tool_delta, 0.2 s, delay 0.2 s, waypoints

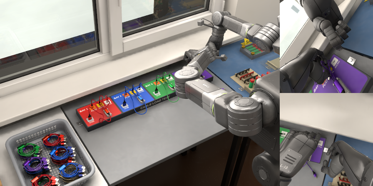R 355 1088 1448, -3 62 -78, -21 76 61, 9, tips 18 30 106, 17 64 108, 6 43 74, -10 40 66, -21 39 59. L 266 1121 1461, -20 96 19, 10 21 -97, 0, tips 17 -36 106, 21 -52 108, 7 -44 67, -10 -40 60, -21 -40 54. Base. Camera 1160, 0 67 75, 100 0 0

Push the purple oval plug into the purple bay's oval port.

R497504501500500494499t500500500i500501500m500500500r500500500l500500500 L500500500499503495500t502487493i501511493m500500497r500499498l500499498 B500500501
